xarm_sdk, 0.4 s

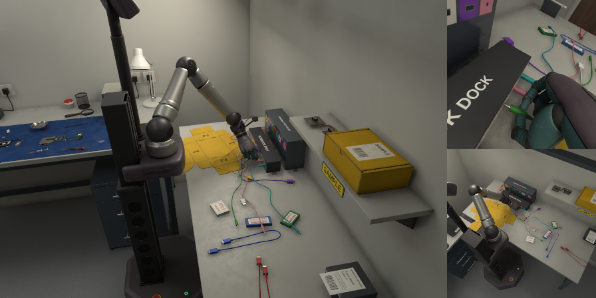R 511 80 870, 28 -6 -96, 11 -99 9, 0, tips 18 36 106, 19 56 108, 7 46 62, -10 43 56, -22 42 51. Base. Camera 145 -1291 1819, 13 84 -53, 98 -17 -4
arm.set_servo_cartesian([511.4, 79.9, 870.1, 174.7, -15.8, 7.6])
arm.set_gripper_position(0)
arm.move_thumb(18.1, 35.7, 105.7)
arm.move_index(18.6, 55.8, 107.5)
arm.move_middle(6.8, 45.5, 62.0)
arm.move_ring(-10.0, 43.3, 55.8)
arm.move_little(-21.8, 41.9, 50.8)
base.move(0.0, 0.0, 0.0)

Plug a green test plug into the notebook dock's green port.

arm.set_servo_cartesian([515.8, 80.8, 869.7, 174.7, -15.9, 7.6])
arm.set_gripper_position(3)
arm.move_thumb(19.6, 45.8, 100.7)
arm.move_index(20.7, 45.8, 100.6)
arm.move_middle(6.8, 45.5, 63.0)
arm.move_ring(-10.2, 43.6, 55.6)
arm.move_little(-21.4, 41.9, 50.9)
